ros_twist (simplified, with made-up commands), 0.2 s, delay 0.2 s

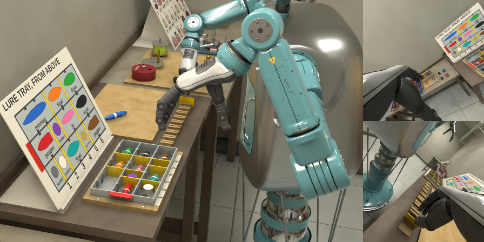R 301 -405 67, 2 9 -100, 22 97 9, 15, tips 15 32 125, 21 62 126, 4 62 126. L 309 475 389, 0 0 -100, -100 0 0, 96, tips 15 12 123, 21 -106 124, 4 -106 125. Base. Camera 352 1483 900, -2 -89 -45, -100 -1 5

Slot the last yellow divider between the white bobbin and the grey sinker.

right_twist: {linear: {x: -0.002, y: -0.001, z: 0.000}, angular: {x: 0.00, y: 0.00, z: 0.00}}
right_gripper: {position: 0.016}
right_thumb: {thumb_x: 0.000, thumb_y: 0.000, thumb_z: 0.000}
right_index: {index_x: 0.000, index_y: 0.000, index_z: 0.000}
right_middle: {middle_x: 0.000, middle_y: 0.000, middle_z: 0.000}
left_twist: {linear: {x: 0.000, y: 0.000, z: 0.000}, angular: {x: 0.00, y: 0.00, z: 0.00}}
left_gripper: {position: 0.096}
left_thumb: {thumb_x: 0.000, thumb_y: 0.000, thumb_z: 0.000}
left_index: {index_x: 0.000, index_y: 0.000, index_z: 0.000}
left_middle: {middle_x: 0.000, middle_y: 0.000, middle_z: 0.000}
cmd_vel: {linear: {x: 0.000, y: 0.000}, angular: {z: 0.00}}
